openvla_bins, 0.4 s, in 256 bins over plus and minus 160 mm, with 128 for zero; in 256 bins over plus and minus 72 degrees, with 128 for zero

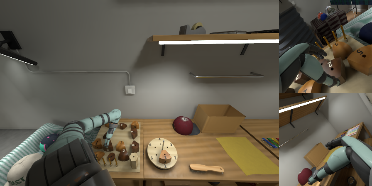R 426 433 159, -25 -45 86, 97 -19 18, 81, tips 13 -10 103, 18 89 104, 3 90 105. L -238 359 694, -28 85 45, -1 -47 88, 67, tips 12 1 104, 18 -79 105, 3 -80 105. Base. Head 46 28. Camera 1538, -1 -88 -48

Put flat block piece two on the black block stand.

128 128 128 128 128 128 255 128 128 128 128 128 128 128 128 128 127 130 129 128 131 130 212 128 128 128 128 128 128 128 128 128 128 128 128 128 128
